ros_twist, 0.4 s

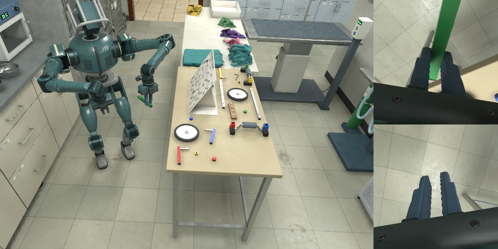R 506 -69 964, -29 15 -95, 6 99 14, 14. L 508 186 942, 14 -9 -99, -17 98 -12, 15. Base. Camera 1717 -229 1882, -66 37 -66, 47 88 4

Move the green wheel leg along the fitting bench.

right_twist: {linear: {x: -0.042, y: -0.059, z: 0.037}, angular: {x: 0.29, y: 0.98, z: -0.87}}
right_gripper: {position: 0.029}
left_twist: {linear: {x: -0.071, y: -0.227, z: 0.038}, angular: {x: -0.35, y: -0.45, z: -0.98}}
left_gripper: {position: 0.000}
cmd_vel: {linear: {x: 0.000, y: 0.000}, angular: {z: 0.000}}
